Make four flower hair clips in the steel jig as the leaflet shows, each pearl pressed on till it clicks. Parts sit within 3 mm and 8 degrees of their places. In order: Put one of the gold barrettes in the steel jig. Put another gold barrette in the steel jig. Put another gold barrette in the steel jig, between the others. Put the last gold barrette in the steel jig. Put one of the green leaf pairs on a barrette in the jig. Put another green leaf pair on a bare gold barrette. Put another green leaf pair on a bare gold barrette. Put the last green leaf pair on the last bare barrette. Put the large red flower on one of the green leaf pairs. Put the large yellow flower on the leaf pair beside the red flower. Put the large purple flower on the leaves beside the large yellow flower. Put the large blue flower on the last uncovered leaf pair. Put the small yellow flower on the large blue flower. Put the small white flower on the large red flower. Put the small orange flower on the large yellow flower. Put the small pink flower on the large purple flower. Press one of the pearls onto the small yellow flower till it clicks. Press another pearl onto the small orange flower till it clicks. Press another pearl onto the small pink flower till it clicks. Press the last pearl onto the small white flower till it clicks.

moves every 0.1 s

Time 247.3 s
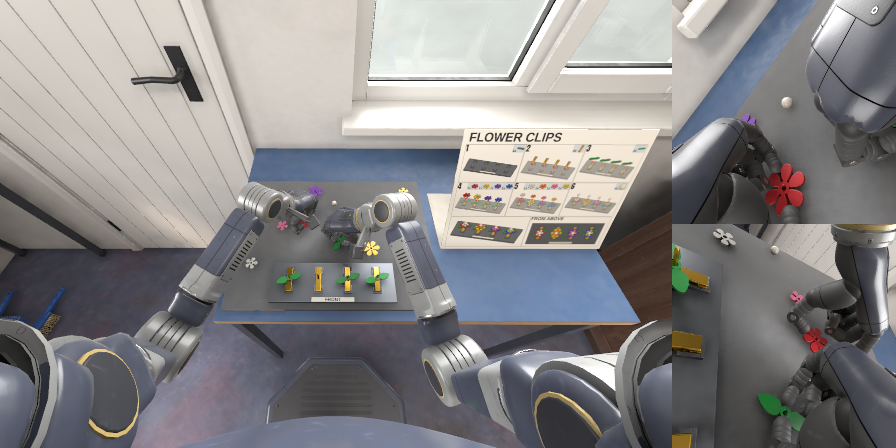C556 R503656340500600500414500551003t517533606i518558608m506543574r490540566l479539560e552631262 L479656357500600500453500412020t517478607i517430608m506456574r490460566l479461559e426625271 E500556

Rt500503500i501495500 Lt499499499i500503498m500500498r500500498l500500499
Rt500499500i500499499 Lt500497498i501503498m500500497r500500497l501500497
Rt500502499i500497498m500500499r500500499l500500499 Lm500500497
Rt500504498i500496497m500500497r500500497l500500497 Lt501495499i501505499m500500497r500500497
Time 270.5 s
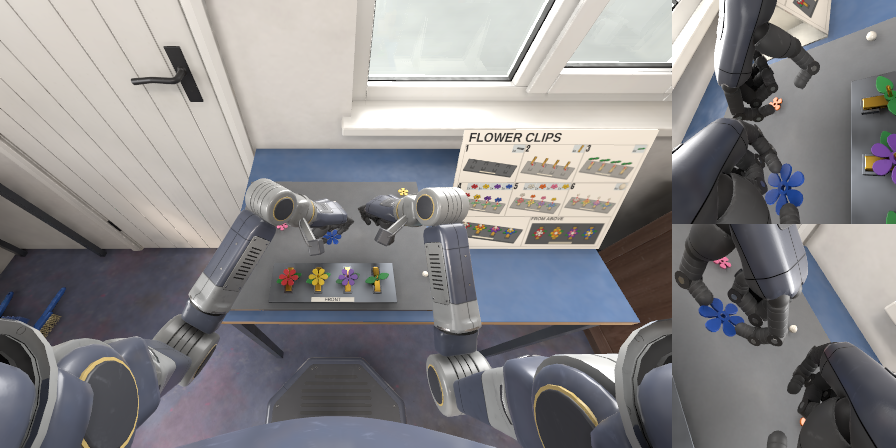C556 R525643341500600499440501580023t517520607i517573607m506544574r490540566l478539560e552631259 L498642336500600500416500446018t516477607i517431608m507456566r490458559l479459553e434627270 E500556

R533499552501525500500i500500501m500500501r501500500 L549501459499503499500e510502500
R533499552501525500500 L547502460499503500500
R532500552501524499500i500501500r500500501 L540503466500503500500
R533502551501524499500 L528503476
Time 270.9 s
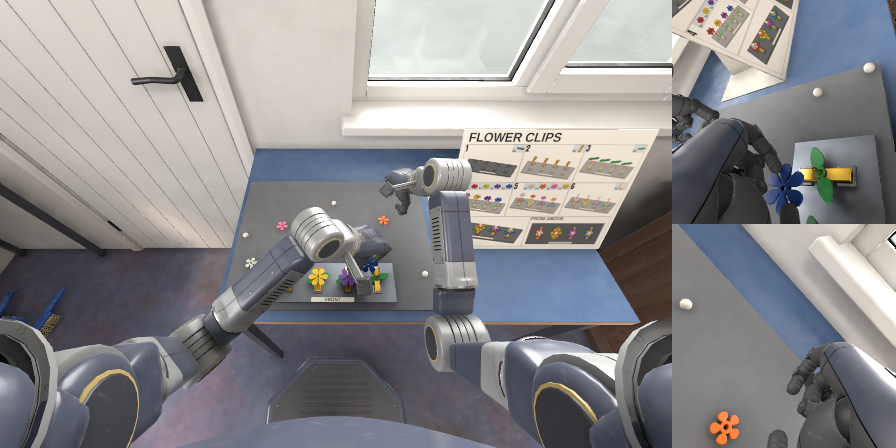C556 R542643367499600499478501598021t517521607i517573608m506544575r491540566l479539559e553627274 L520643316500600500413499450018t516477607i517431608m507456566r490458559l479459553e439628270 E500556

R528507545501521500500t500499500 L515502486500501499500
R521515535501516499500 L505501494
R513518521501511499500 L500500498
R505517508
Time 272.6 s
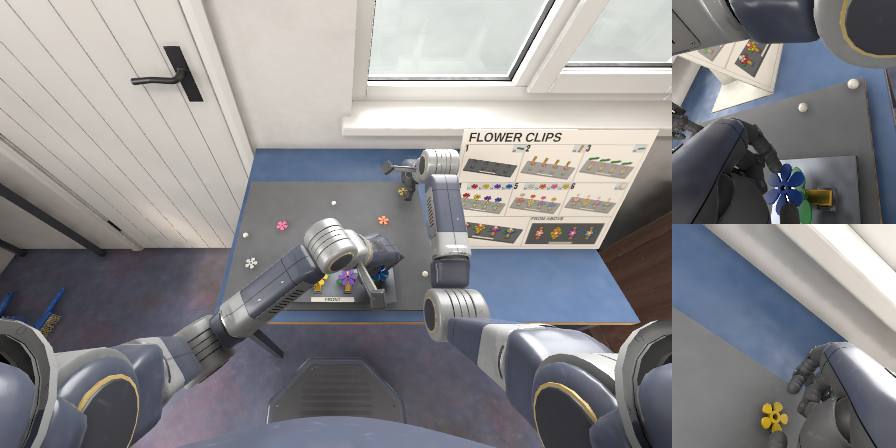C556 R552652384500600500504500600022t516521607i517573607m506544575r490540566l479539559e553622283 L524644313500600499413500451018t516477607i517431608m507456566r490458559l479459553e440628270 E500556

R500509499 L499506499
R500508499t500504500i500496500 L500505499
R500505500t501505500i501495500 L500506499
R500502499 L500507498
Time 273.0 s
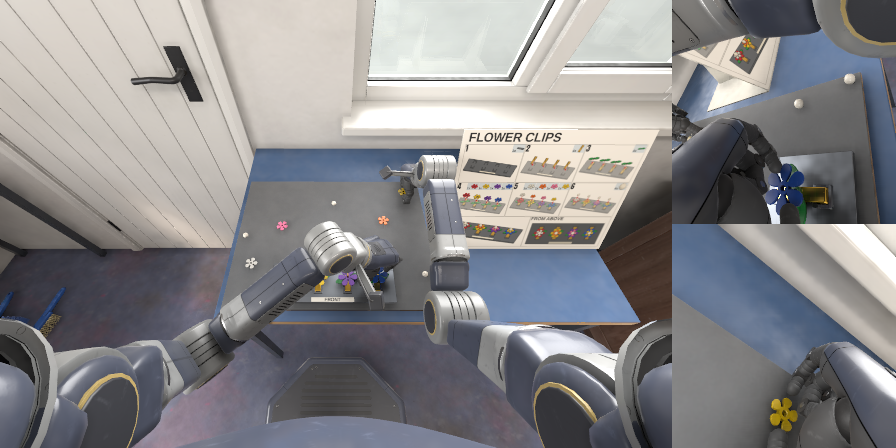C556 R552656384500600500504500600018t517523607i517570607m506544575r490540566l479539559e553623282 L524647313500600499413500452018t517477607i517431608m507456566r490458559l479459553e440629268 E500556

R500500499i501495500 L500507499
Rt500502500i500495501 L499506499
L499504499
Rt500499500i500499500
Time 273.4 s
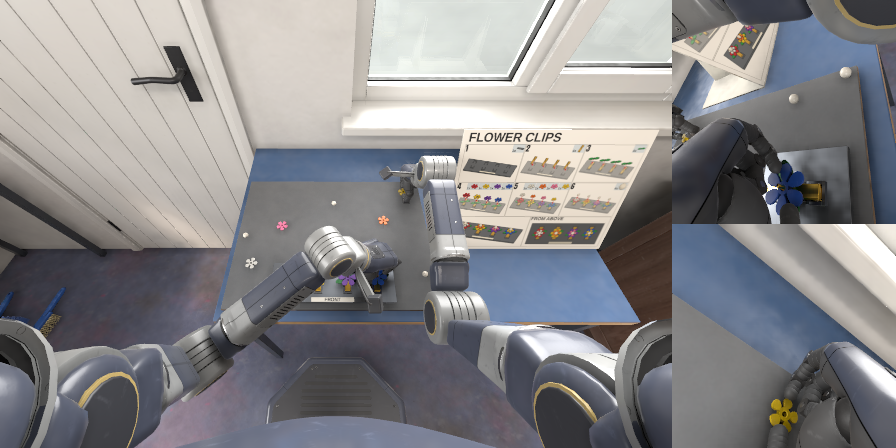C556 R552656384500600500504500600014t517526607i517565608m506544575r490540566l479539559e553623282 L524650313500600499412500452018t517477607i517431608m507456566r490458559l479459553e440630266 E500556

Rt500501499i501498498m500500498r500500498l500500499
Rt500503498i501496497m500500497r500500497l500500497 L500500499
Rm500500497 Lt499498498
Rt500505499i500495499m500500497r500500497
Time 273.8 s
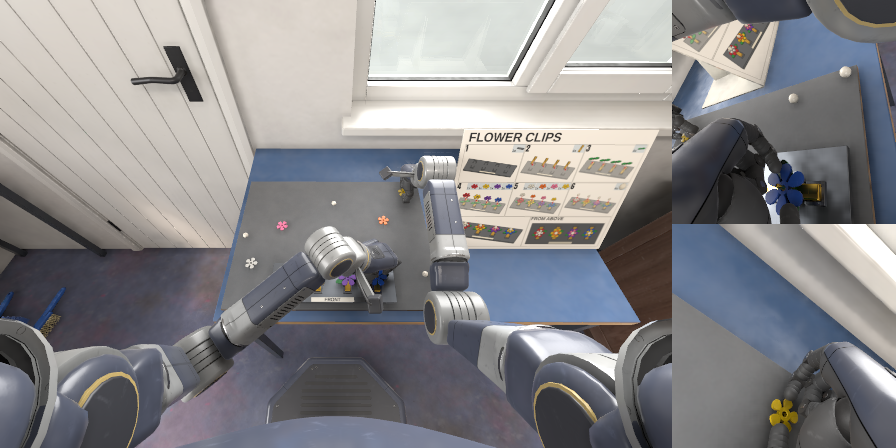C556 R552656384500600500504500600012t517526606i518565607m506544572r490540564l479539558e553623282 L524650313500600499413500452018t517477607i517431608m507456566r490458559l479459553e440630265 E500556

Rt500503499i500496499m500500497r500500497l501501497
Rm500500497
R499499500m500500497r500500497 Lt500499499i501503499
R499493500m500500497r500501498l500501498 Lt500499500i500501500
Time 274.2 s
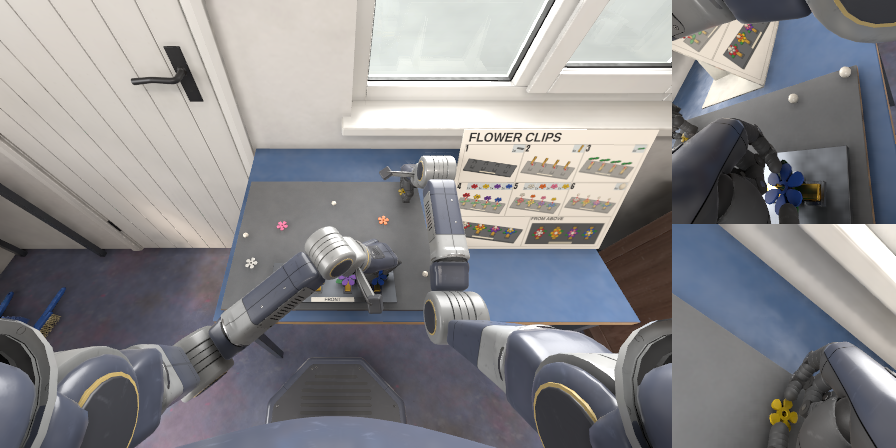C556 R552656384500600500504500600012t517527606i518565608m506544568r490540561l479540554e553623282 L524650313500600499413500452018t516476606i517430608m507456566r490458559l479459553e440630266 E500556

R500485499 Lt500501500i500499500
R500477499 Lt500503500i500498500
R500473499m500501499r499501499 Lt500504501i500497500
R499476499500499500500 Lt499505501i499495500
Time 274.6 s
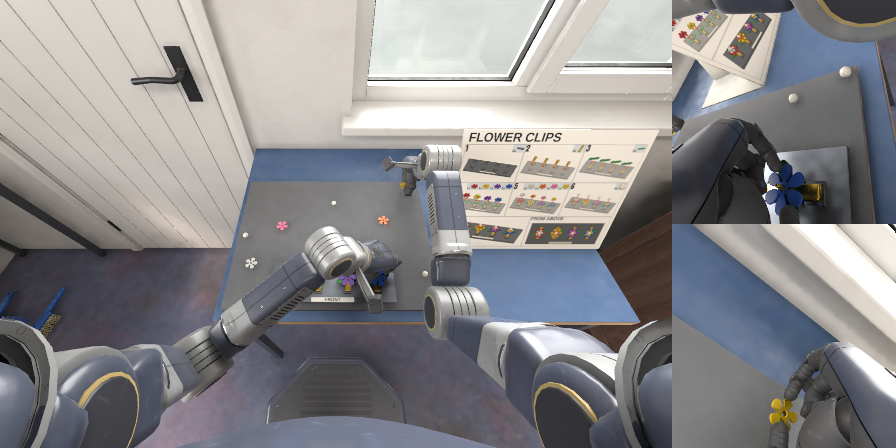C556 R552647384500600500504500600012t517528607i517565608m506544566r490541559l479541553e553622284 L524650313500600499413500452022t516479606i517428608m507456566r490458559l479459553e440630265 E500556

R499481498 Lt499504500i499494499m500500504r500501503l500501502
R497490490500501500500 L500496499t500503500m500500506r500502503l501502503
R493497480500503500500 L500491499i500498500m500500506r500502504l501502503
R486500464500504500500 L499486499m500500504r500501503l501501503
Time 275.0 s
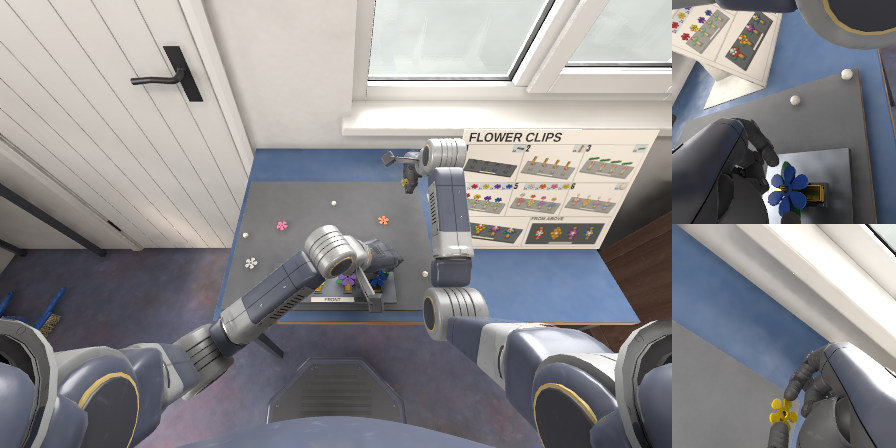C556 R550643379500600500506500600012t518528607i517565608m506545566r490542559l479541553e552623282 L524648313500600499413500451028t516483607i516423607m507457571r490460562l479461556e440629266 E500556

R481499451500505500500 L497484499t501496499i500504500m500500503r500500504l500500504
R479499445500506500500 L486486501500497500500t501497499i500502499m500500501l500499503
R479500443499507500500 L473489503500492500500t501494499i501504499m500500498r500499499l500499500
R478500442499507500500 L458495506500488500500t500501500i500501500m500500501r500500501l500500501
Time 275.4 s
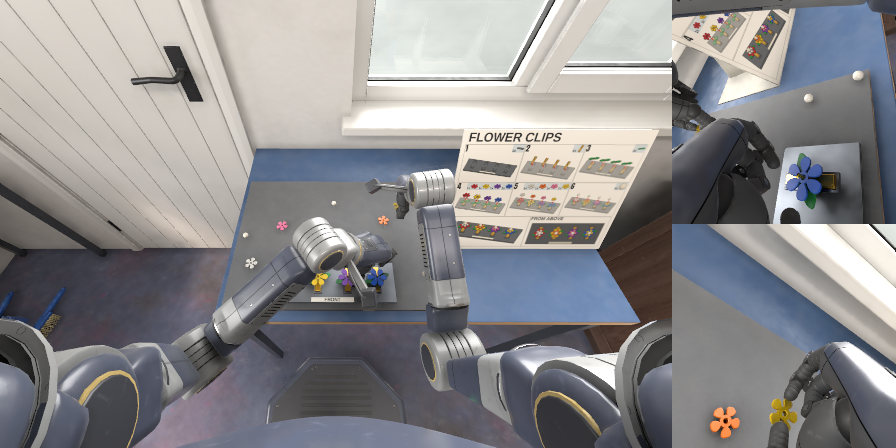C556 R542642356500600501515499599012t518528606i517565608m506545566r490542559l479541553e550630264 L518642314501600499416500446024t516480606i516425607m507457573r490460565l479461559e439630265 E500556

R478500442499506500500 L448499507500485500500t500499500i500503500m500500499r500500499l500500499
R478501442499506500500 L443499508500484501500t500502500i500500501m500500502r500500502l500500501
R479501442499507499500 L441499508500484501500t500498500i500503500m500500499r500499500l500500499
R479503444499507500500 L441500508500484501500t500501500i500501500m500500501r500500501l500500501
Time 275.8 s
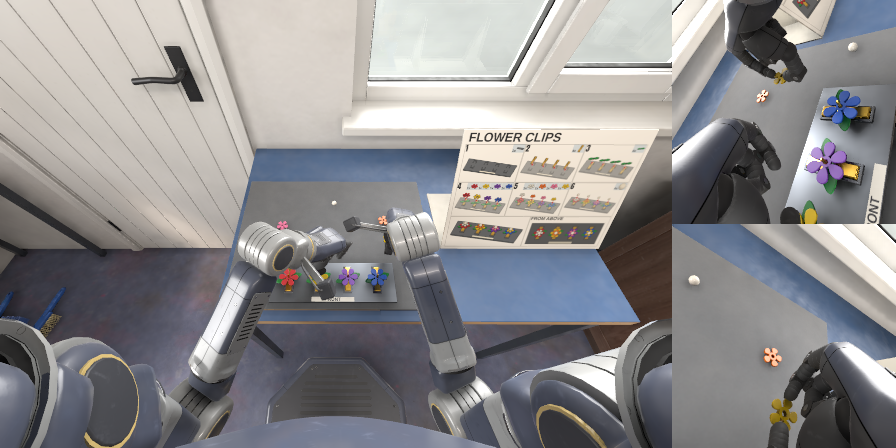C556 R532643331500600501525499597012t518528607i517565608m506545566r490542559l479541553e553633245 L494642318501600500431501428023t517480606i517427608m507457574r490460565l479461559e444633244 E500556

R480504448499506500500 L442501509500483501500t500498500i500503499m500500499r500500499l500500499
R485504460499504500500 L442501509500483501500t500500501i500498500m500500501r500500501l500500501
R491503474499503500500 L441500508500484501500
R495502487 L442501508500484501500
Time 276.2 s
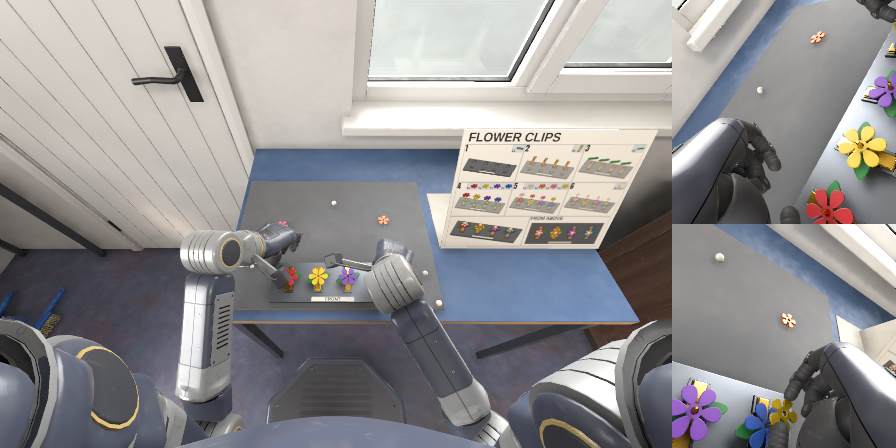C556 R525644314500600500531500595012t518528607i517565608m506545566r490542559l479541553e558632234 L468642322501600500451500413022t516479607i517428607m507457574r490460566l478461559e450632236 E500556

L444504508500484501500
L454512506500487501500t500500499
L468518504500491501500
L484518502500495501500
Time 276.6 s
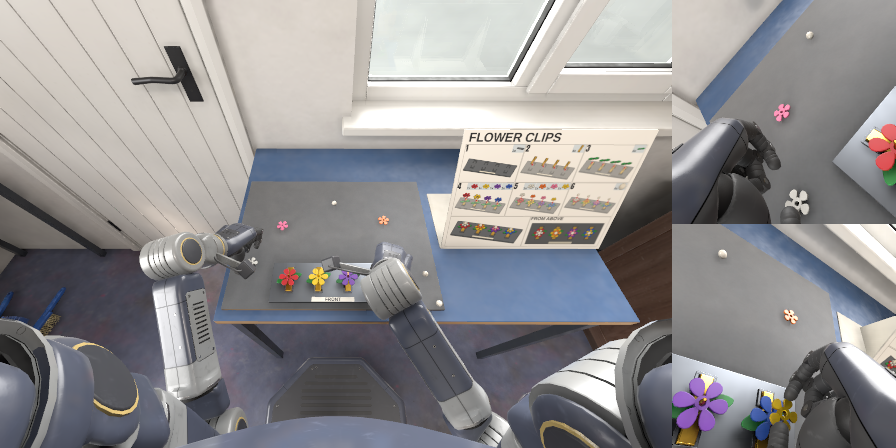C556 R525644313500600500532500595012t518528607i517565608m506545566r490542559l479541553e558632233 L448647325501600500469500405022t516479606i517427607m507457574r490460566l478461560e453632236 E500556

L495514500
L499507499
L500502499
hold
